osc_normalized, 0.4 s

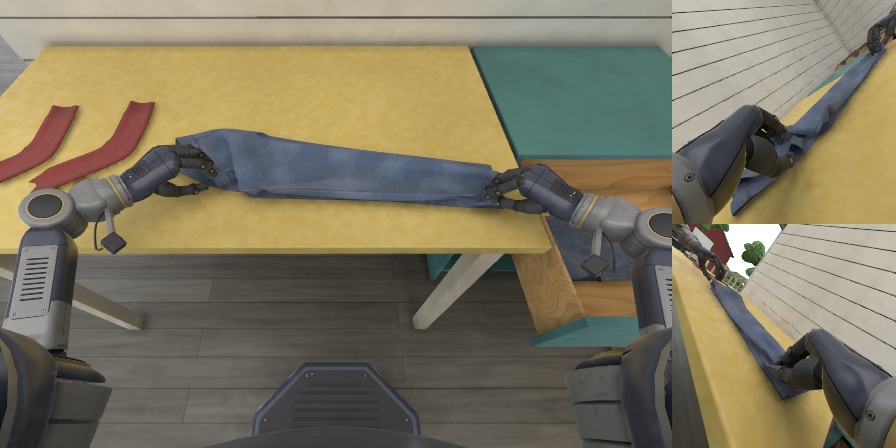R 464 -303 829, 43 48 -77, 52 57 64, 0, tips 16 46 123, 22 54 127, 5 50 126, -12 47 122, -28 49 110. L 504 261 838, 45 -51 -73, -49 55 -68, 20, tips 15 -31 123, 21 -65 125, 4 -66 125, -13 -67 121, -27 -69 109. Base. Head 0 58. Camera 101 0 1313, 53 0 -85, 0 -100 0

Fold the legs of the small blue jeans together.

[0.000, 0.000, 0.000, 0.000, 0.000, 0.000, 0.99, 0.000, 0.000, 0.000, 0.000, 0.000, 0.000, 0.000, 0.000, 0.000, 0.000, 0.000, 0.000, 0.000, 0.000, 0.000, 0.088, -0.103, -0.011, -0.005, -0.004, -0.001, 0.50, -0.007, 0.052, 0.012, -0.001, -0.028, 0.005, 0.000, -0.005, 0.006, 0.000, 0.000, 0.000, 0.000, 0.000, 0.000, 0.000, 0.000, 0.000, 0.000, 0.000]
